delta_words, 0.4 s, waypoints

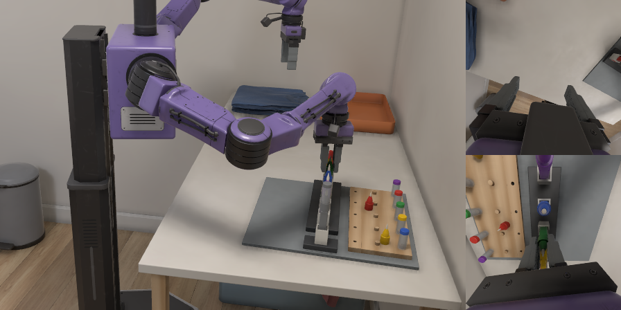R 277 575 1339, 1 100 0, -100 1 1, 20. L 198 403 1794, 0 100 0, 11 0 -99, 94. Base. Camera 1506, 1 38 92, 100 -4 0

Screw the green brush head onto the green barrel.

R right 0 ccw 7 close 20 L right 0 B500500500
